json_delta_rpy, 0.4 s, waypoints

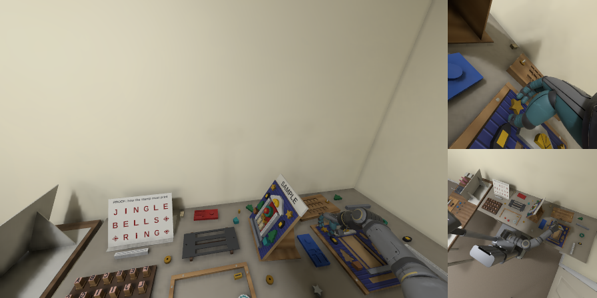R 439 -408 27, 4 -1 -100, 100 -1 4, 32, tips 13 15 104, 20 60 105, 6 60 105. Base. Camera 31 142 643, 91 -15 -39, -17 -99 0

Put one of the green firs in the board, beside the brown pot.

{"arm": {"position": {"x": -0.3, "y": 0.3, "z": 53.2}, "rotation": {"roll": 0.9, "pitch": 2.0, "yaw": 0.0}, "grip": 0.61, "thumb": {"thumb_x": -0.1, "thumb_y": -7.7, "thumb_z": 0.2}, "index": {"index_x": 0.0, "index_y": 10.0, "index_z": 0.0}, "middle": {"middle_x": 0.0, "middle_y": 10.0, "middle_z": 0.0}}}
